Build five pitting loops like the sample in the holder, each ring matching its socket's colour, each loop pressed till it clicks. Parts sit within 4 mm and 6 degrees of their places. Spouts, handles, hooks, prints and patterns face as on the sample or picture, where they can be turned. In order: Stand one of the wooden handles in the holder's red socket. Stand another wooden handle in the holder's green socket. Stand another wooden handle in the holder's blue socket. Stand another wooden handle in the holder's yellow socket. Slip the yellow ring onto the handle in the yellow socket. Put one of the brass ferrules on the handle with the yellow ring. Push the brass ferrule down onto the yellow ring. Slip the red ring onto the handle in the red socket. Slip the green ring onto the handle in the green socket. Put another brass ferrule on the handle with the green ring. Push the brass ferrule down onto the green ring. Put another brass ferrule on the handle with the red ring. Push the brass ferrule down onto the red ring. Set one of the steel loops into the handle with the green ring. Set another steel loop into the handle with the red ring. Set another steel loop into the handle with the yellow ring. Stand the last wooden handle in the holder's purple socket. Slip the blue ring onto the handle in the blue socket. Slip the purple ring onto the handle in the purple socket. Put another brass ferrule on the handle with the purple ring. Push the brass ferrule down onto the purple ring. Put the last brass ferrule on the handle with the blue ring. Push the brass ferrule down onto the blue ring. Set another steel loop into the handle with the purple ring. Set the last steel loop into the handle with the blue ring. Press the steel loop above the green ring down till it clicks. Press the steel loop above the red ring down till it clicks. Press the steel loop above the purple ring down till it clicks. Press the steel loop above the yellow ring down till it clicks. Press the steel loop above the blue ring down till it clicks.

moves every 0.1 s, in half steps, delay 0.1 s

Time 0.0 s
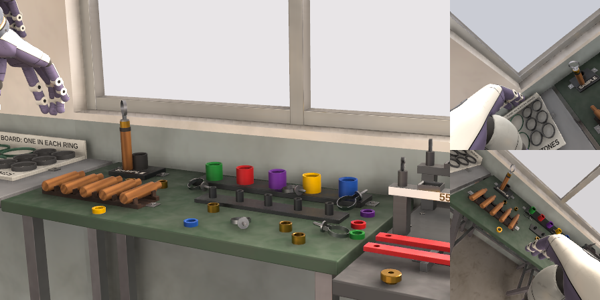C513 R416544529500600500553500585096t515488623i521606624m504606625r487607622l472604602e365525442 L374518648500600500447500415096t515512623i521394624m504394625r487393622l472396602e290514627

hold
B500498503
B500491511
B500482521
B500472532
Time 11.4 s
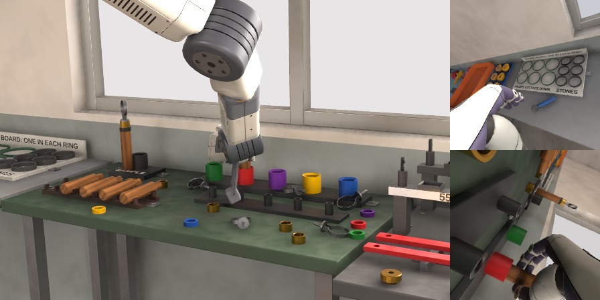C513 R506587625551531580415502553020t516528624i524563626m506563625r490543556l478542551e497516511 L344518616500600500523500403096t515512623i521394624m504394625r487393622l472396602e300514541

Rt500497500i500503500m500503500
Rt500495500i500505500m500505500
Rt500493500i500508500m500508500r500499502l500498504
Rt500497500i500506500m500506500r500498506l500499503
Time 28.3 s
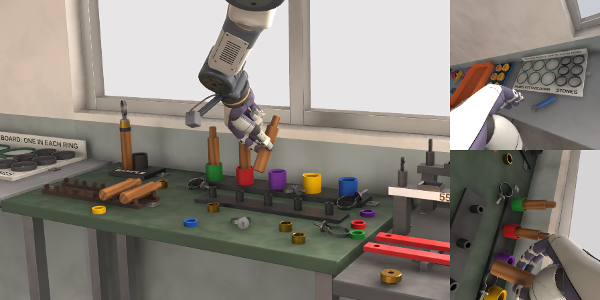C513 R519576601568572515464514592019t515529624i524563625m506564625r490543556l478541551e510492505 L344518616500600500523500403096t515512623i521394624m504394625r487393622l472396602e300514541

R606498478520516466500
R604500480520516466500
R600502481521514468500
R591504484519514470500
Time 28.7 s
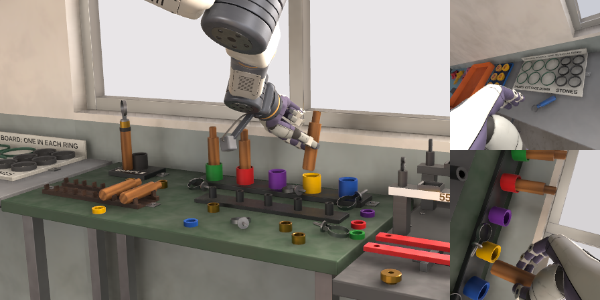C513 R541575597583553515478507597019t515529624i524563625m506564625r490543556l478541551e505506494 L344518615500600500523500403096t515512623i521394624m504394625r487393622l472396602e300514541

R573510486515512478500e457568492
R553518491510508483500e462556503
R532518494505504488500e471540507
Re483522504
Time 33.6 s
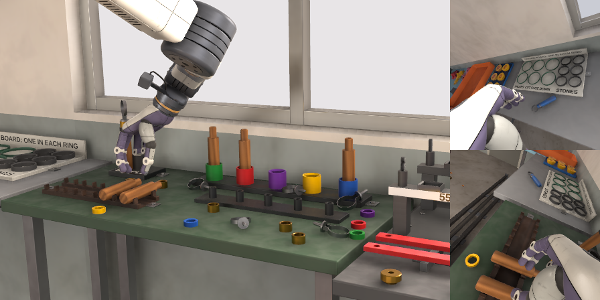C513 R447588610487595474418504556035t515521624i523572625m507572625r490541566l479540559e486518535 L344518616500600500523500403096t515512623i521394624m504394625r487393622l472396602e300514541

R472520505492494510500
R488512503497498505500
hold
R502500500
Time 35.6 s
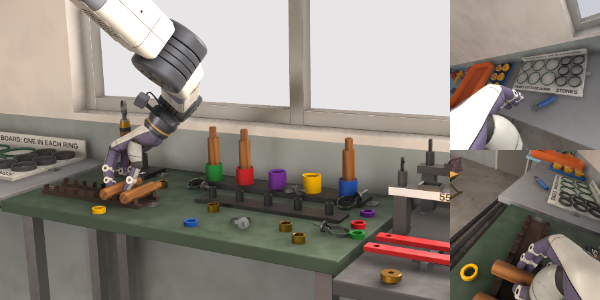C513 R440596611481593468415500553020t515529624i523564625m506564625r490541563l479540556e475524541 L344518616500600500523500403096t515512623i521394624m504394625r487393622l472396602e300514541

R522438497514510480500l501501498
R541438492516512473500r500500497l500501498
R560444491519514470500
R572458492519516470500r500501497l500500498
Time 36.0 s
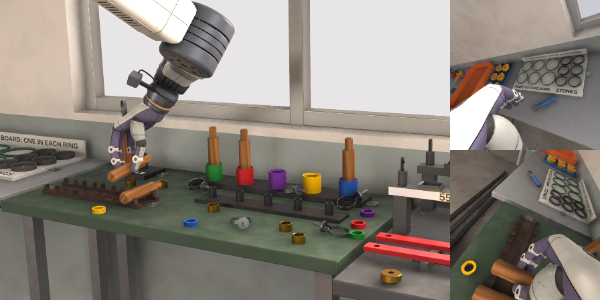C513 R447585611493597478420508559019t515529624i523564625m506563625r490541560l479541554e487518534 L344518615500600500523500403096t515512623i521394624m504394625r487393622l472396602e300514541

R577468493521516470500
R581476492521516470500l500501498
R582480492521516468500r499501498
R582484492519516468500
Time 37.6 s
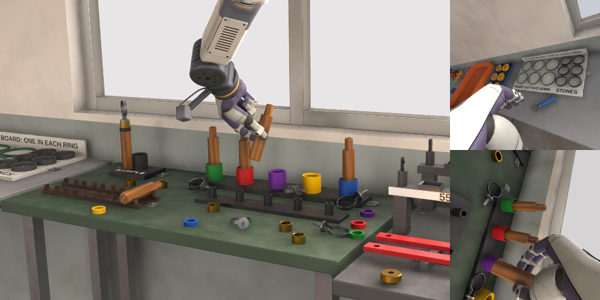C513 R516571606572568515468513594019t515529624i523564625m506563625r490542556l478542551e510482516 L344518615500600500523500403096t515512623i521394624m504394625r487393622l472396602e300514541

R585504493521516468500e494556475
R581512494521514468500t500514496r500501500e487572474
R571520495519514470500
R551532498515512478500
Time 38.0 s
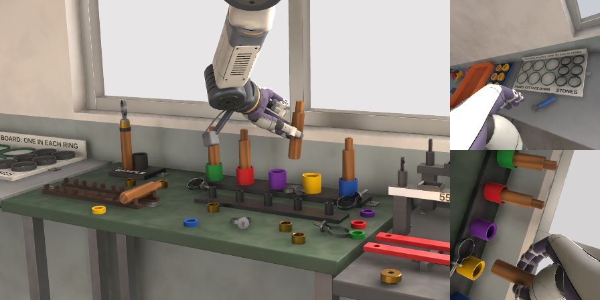C513 R533571605586548515480505598019t515529624i523564625m506563625r490542556l478542551e509491511 L344518615500600500523500403096t515512623i521394624m504394625r487393622l472396602e300514541

R529538499510508483500
R512532499505504488500
hold
R500504500501500498500
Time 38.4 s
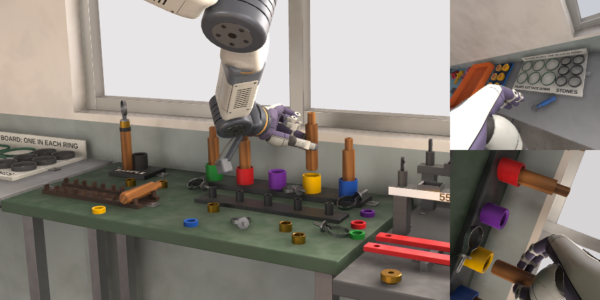C513 R539577605592538513486501599019t515529624i523564625m506563625r490543556l478542551e504506509 L344518616500600500523500403096t515512623i521394624m504394625r487393622l472396602e300514541

R500500500
hold
R500500500
R500512500
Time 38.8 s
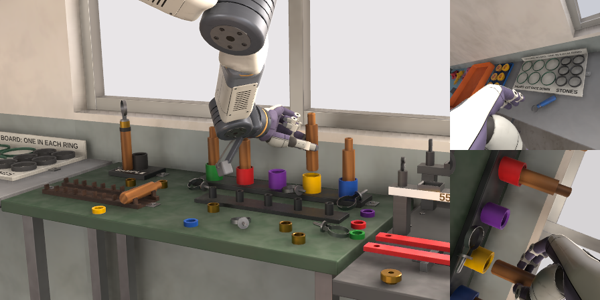C513 R539577605592537513486500599019t515529624i523564625m506563625r490543556l478542551e503507509 L344518615500600500523500403096t515512623i521394624m504394625r487393622l472396602e300514541

R498524500
R498534500
R498540500
R498540499
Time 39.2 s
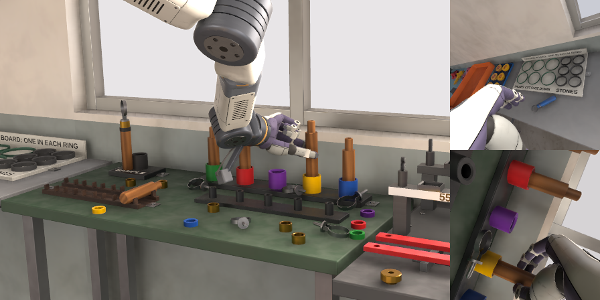C513 R539582605592537513486500599019t514529624i523564625m506563625r490543556l478542551e501511509 L344518615500600500523500403096t515512623i521394624m504394625r487393622l472396602e300514541

R500534500t500511497i500495499m500494498
R500522500t500504499i500498499m500498499
R500512500t500499500i500501500m500501500
Rt500497500i500503500m500503500
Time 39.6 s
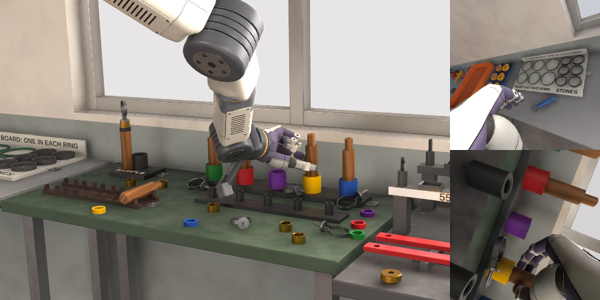C513 R539588605592537513486500599021t514528624i523564625m506564625r490543556l478542551e498516510 L344518616500600500523500403096t515512623i521394624m504394625r487393622l472396602e300514541

Rt500495500i500505500m500505500
Rt500494500i500507500m500508500r500499502l500498503
Rt501496500i500505500m500505500r500498506l500499503
Rr500499504l501498505
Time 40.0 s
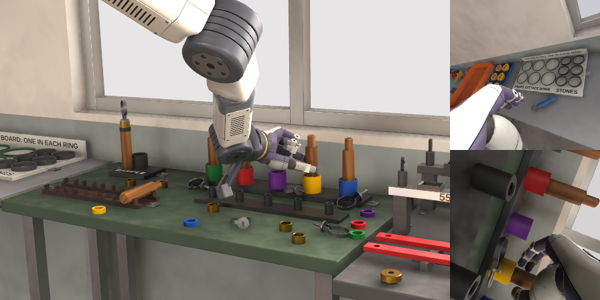C513 R539588605592537513486500599033t514522624i523570625m506571626r490542557l478541553e497517510 L344518615500600500523500403096t515512623i521394624m504394625r487393622l472396602e300514541

R491492498500500502500m500501500l501500503
R474478496499500504500r500500502l500500503
R451464494497498511500l500500502
R425460490493494520500r500500502
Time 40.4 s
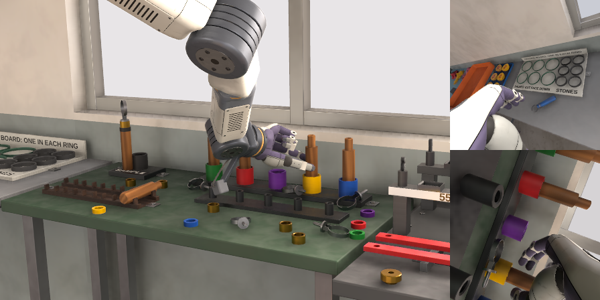C513 R535586604591540513486500599035t515522624i523572625m506572626r490541562l478540557e499515509 L344518616500600500523500403096t515512623i521394624m504394625r487393622l472396602e300514541

R404464487491492529500r500500502l501500501e538430495
R391476484490490533500r500500502l501500501e532436502
R387488483488490536500r500500502
R385498483488490536500l500499501
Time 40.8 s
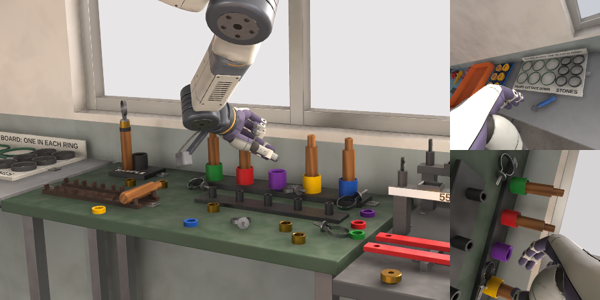C513 R516580601581557515479503598035t515521624i523572625m506573626r490541564l479540559e505503508 L344518615500600500523500403096t515512623i521394624m504394625r487393622l472396602e300514541

R385502483489490538500r500499501
R387506483488490536500r500499501
R387508483488490536500
R385510485488490536500
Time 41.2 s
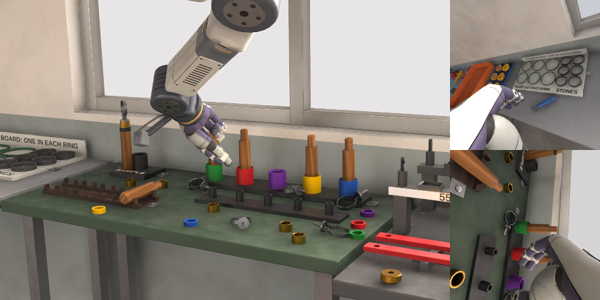C513 R492582598563576515472505596035t515521624i523572625m506573626r490540566l478539560e507499508 L344518615500600500523500403096t515512623i521394624m504394625r487393622l472396602e300514541

R387510485489492538500
R387510485489490538500
R389510484488490536500
R387512485488490536500e486526512
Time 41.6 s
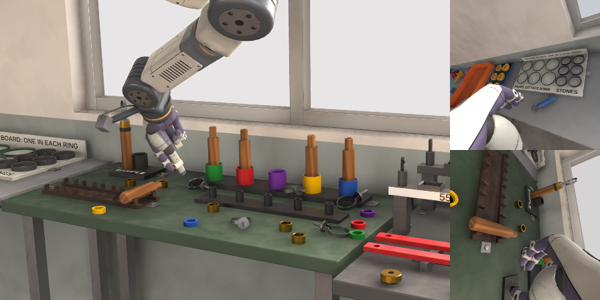C513 R469584595541590512464504593035t515521624i523572625m506573626r490540566l478539560e506502509 L344518615500600500523500403096t515512623i521394624m504394625r487393622l472396602e300514541

R387514485488490536500
R391520486488490536500
R398528486490490535500
R413538489492492533500
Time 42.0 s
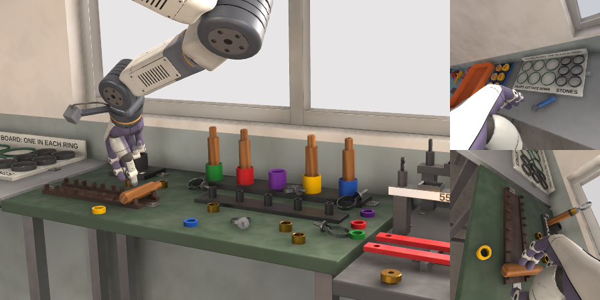C513 R445588592517598506457502590035t515521624i523572625m506573626r490540566l478539560e502509511 L344518615500600500523500403096t515512623i521394624m504394625r487393622l472396602e300514541

R434544492492494527500
R462546495495496520500
R483536498497496511500
R496520499
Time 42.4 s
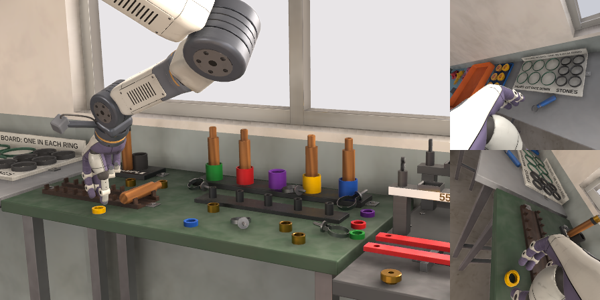C513 R433597590500600502453498589035t515521624i523572625m506573626r490540566l478539560e497517512 L344518615500600500523500403096t515512623i521394624m504394625r487393622l472396602e300514541

hold
hold
hold
R500510500
R498520500t500505500i500497500m500494499
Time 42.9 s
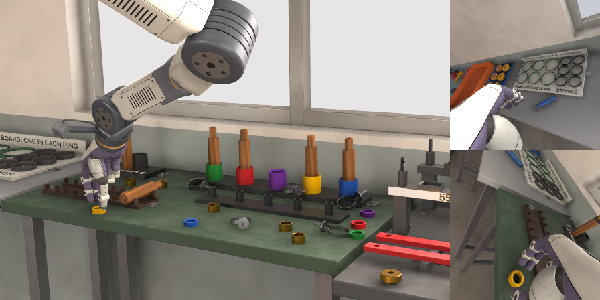C513 R432598590499600502453498588035t515521624i523572625m506573626r490540566l478539560e497517512 L344518615500600500523500403096t515512623i521394624m504394625r487393622l472396602e300514541

R498520499500500502500
R500512500i500497500m500495500
Rt500504500i500497500m500496500
Ri500497500m500496500
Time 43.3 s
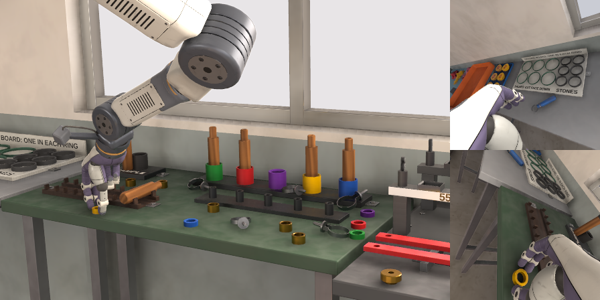C513 R432601590498600502453497588027t515525624i523569625m506567625r490540566l478539560e495519512 L344518615500600500523500403096t515512623i521394624m504394625r487393622l472396602e300514541

Rt500504500i500497500m500495500
Rt500502500i500497500m500496500
Rt499500500i500497501m500501500
Ri500497501
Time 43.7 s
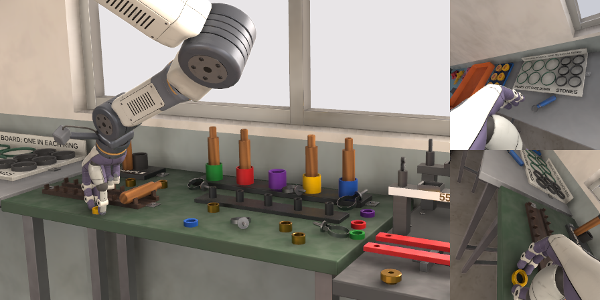C513 R432601590499600502453498588022t515526625i523565625m506563625r490540566l478539560e495519512 L344518615500600500523500403096t515512623i521394624m504394625r487393622l472396602e300514541

Ri500495500
Rt500505499i500498499m500498499
Rt501509498i500498499m500495499r500500498l501500499
Rt501514497i499496498m500493498r500500497l501500497
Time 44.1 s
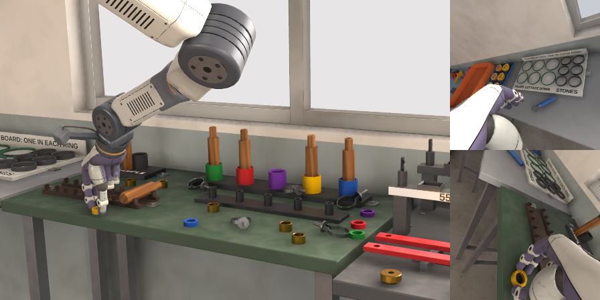C513 R432601590498600502453498588022t515526625i524563626m506564625r490540566l478539560e495519512 L344518615500600500523500403096t515512623i521394624m504394625r487393622l472396602e300514541

Ri499495498
Ri499494498r500500497l501500497
Rr500500497l501501497
hold
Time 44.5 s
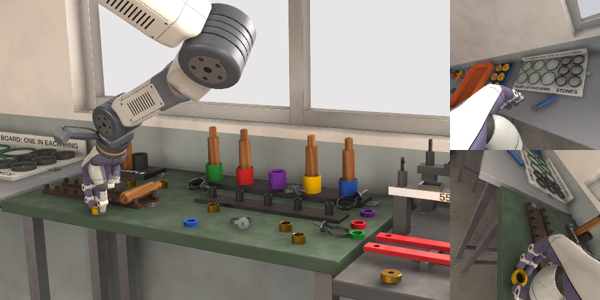C513 R432601590499600502453498588019t515528624i524563625m506562625r490540563l479539557e495519512 L344518615500600500523500403096t515512623i521394624m504394625r487393622l472396602e300514541

R500500500500502500500t501511498i499495499r500500497l500500498
R504482501500504500500t501510498i499496499m500496499l500500498
R509460502500508500500t500508498r500501497l500500498
R530440505500516500500t500507498m500497499l500501498
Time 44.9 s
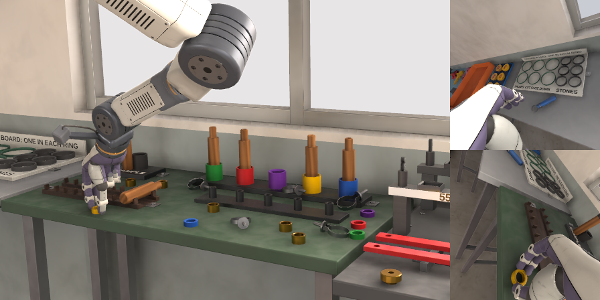C513 R432600590499600502454498589019t516528625i524563625m506562625r490540559l479539554e496519512 L344518615500600500523500403096t515512623i521394624m504394625r487393622l472396602e300514541

R553434507500524500500l500501499
R579438511500530500500i500497499r500502500l500501500
R596446513500534500500t501507498
R605458515500534500500
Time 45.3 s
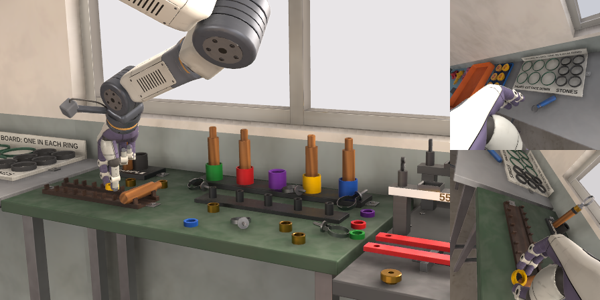C513 R442588591499600502468498595020t515528624i524563625m506563625r490541557l478541552e502510509 L344518615500600500523500403096t515512623i521394624m504394625r487393622l472396602e300514541

R609466516500534498500t501506499
R609474514500534498500l500500501
R611474516500534500500r499500501e521438495
R611476516500534500500
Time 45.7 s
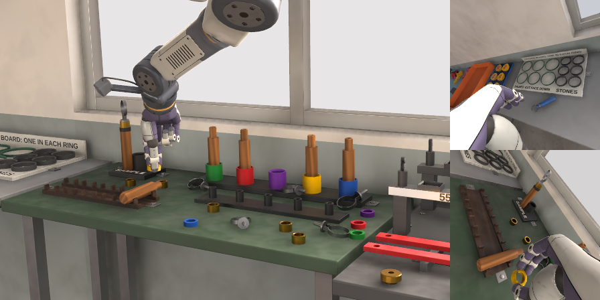C513 R464580594500600502491498600020t516528624i524563625m506562625r490542558l478541552e508497506 L344518615500600500523500403096t515512623i521394624m504394625r487393622l472396602e300514541

R611474516500534498500
R613476515500536498500
R611474516500536500500
R611474516500534500500
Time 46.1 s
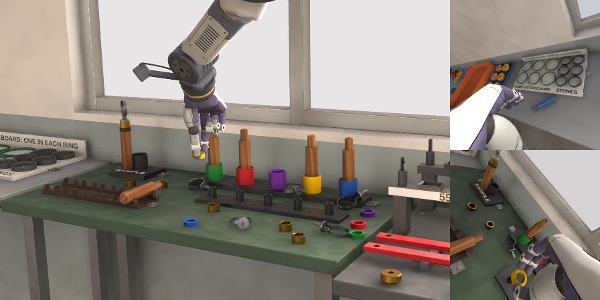C513 R486575597500600502515498599020t516528625i524563625m506562625r490542559l478541553e511488504 L344518616500600500523500403096t515512623i521394624m504394625r487393622l472396602e300514541

R611474514500534498500
R613474515500534498500
R613476515500536498500e498510499
R609478514500534500500
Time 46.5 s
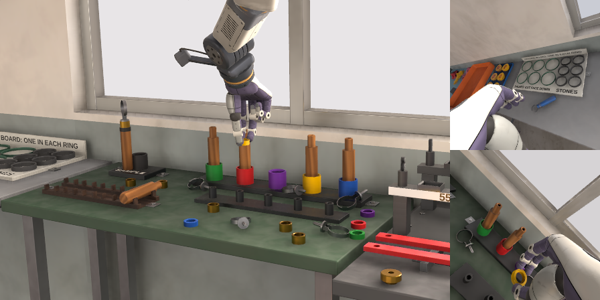C513 R508570600500600502538498592020t516528625i524563625m506562625r490542559l478541553e511487502 L344518615500600500523500403096t515512623i521394624m504394625r487393622l472396602e300514541

R607478515500534500500
R600480514500530498500
R588488513500526498500
R566500510500520498500e500476533
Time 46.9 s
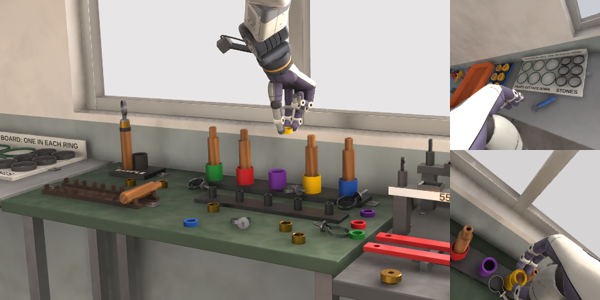C513 R530566603501600501558498581020t516528625i524563625m506562625r490542559l478541553e511487505 L344518615500600500523500403096t515512623i521394624m504394625r487393622l472396602e300514541

R547508507500514500500
R526508504500508500500
hold
hold
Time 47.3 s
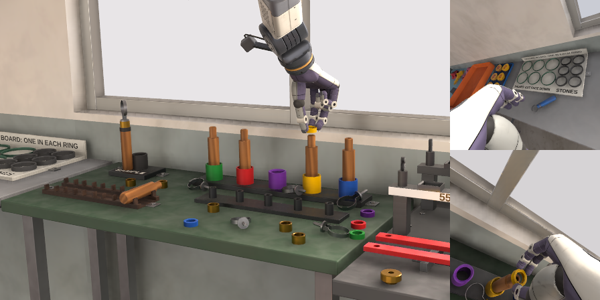C513 R540566604501600501567499575020t516528625i524563625m506562625r490542559l478541553e511483511 L344518616500600500523500403096t515512623i521394624m504394625r487393622l472396602e300514541

hold
hold
hold
R500510500
R500518500
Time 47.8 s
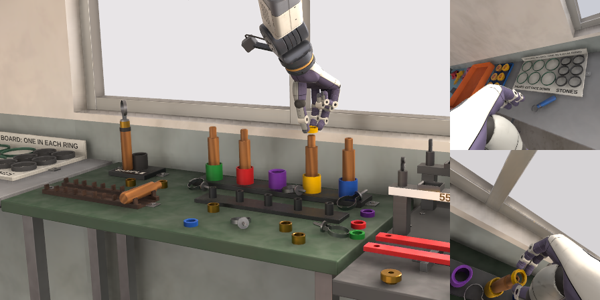C513 R540566604501600501567498574020t516528625i524563625m506562625r490542559l478541553e511483511 L344518615500600500523500403096t515512623i521394624m504394625r487393622l472396602e300514541

R502524500
R500526500
R500526500
R500522500t500505499i499498500
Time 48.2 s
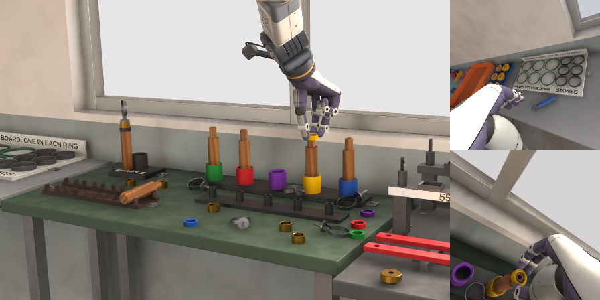C513 R541571604501600501567499574020t516528625i524563625m506562625r490542559l478541553e510485512 L344518615500600500523500403096t515512623i521394624m504394625r487393622l472396602e300514541

R500516500t500502500i500499500m500499500
R500510500t500499500i500501500m500501500
Rt500497500i500503500m500503500
Rt500495500i500505500m500505500
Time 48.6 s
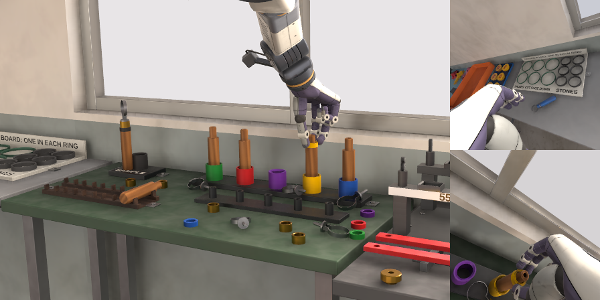C513 R541574604501600501567499574021t516527625i524564626m506563625r490542559l478541553e509489512 L344518615500600500523500403096t515512623i521394624m504394625r487393622l472396602e300514541

Rt500494500i500506500m500508500r500500502l500500502
Rt500497500l500500503
Rr501497504l501498505
Rt500501500m500501500r500498504l501498503
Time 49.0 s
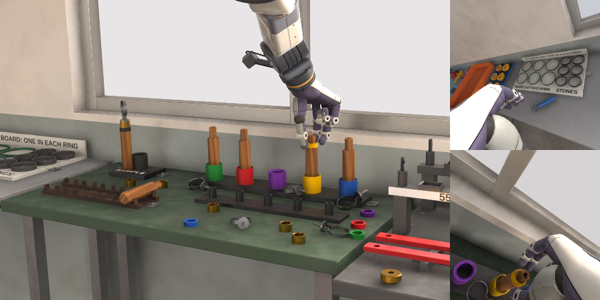C513 R541574604501600501567499574034t515521625i524570625m506571625r490542560l478541555e509490512 L344518615500600500523500403096t515512623i521394624m504394625r487393622l472396602e300514541

R500486498500502500500r500498503l501499503
R499464496500506500500r500500502
R493454487500510500500m500499500r500500502e510464483
R485458471500514500500e507502453
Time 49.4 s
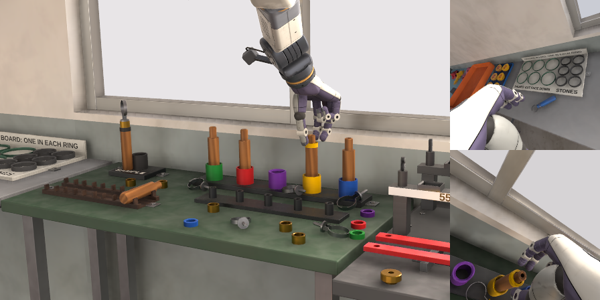C513 R541571604501600501568498573034t515522625i524571625m506572625r490540564l479539559e510486512 L344518616500600500523500403096t515512623i521394624m504394625r487393622l472396602e300514541

R485464456500518500500e502532434
R486466446500522500500
R480476427500530500500e490552418
R470490402498538500500e478570404
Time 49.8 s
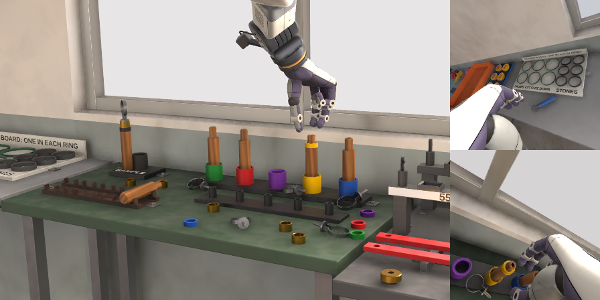C513 R538563597501600501576498565033t515522625i524571625m506571625r490540566l479539559e511489501 L344518615500600500523500403096t515512623i521394624m504394625r487393622l472396602e300513541

R464504387498542500500e469570401
R463512384500542502500e458574405
R465526383499542502500e453566411
R468536386499542502500e454552421
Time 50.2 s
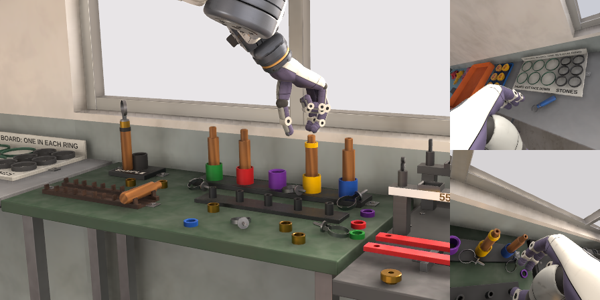C513 R531563576501600501591498542033t515522625i524571625m506571625r490540566l479539559e505502482 L344518615500600500523500403096t515512623i521394624m504394625r487393622l472396602e300513541

R473550393498542500500e456538433
R479564398498542500500e456536441
R490578410499542502500e458538455
R499588420499540502500e457542469
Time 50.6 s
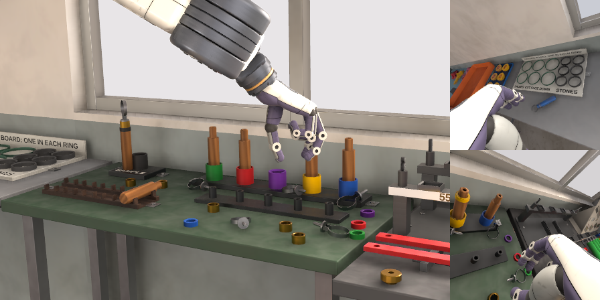C513 R526572554501600500599499514033t515522625i524571625m506571625r490540566l479539559e496512467 L344518615500600500523500403096t515512623i521394624m504394625r487393622l472396602e300514541

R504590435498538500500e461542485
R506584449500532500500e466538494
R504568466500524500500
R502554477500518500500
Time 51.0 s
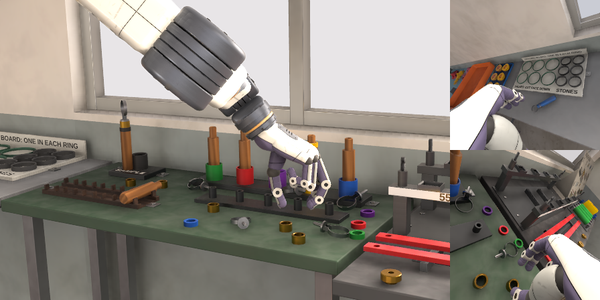C513 R527589540500600500599500487033t515522625i524571625m506571625r490540566l479539559e488520463 L344518615500600500523500403096t515512623i521394624m504394625r487393622l472396602e300514541

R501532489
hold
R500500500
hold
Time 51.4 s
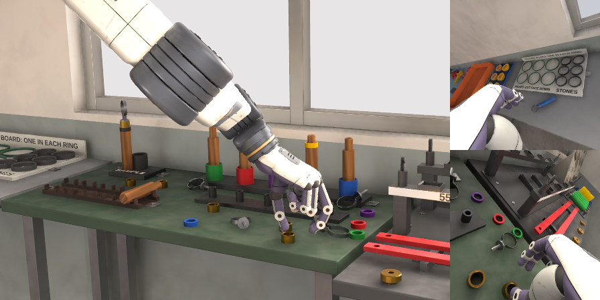C513 R527596537500600500598500479033t515522625i524571625m506571625r490540566l479539559e485524464 L344518615500600500523500403096t515512623i521394624m504394625r487393622l472396602e300514541

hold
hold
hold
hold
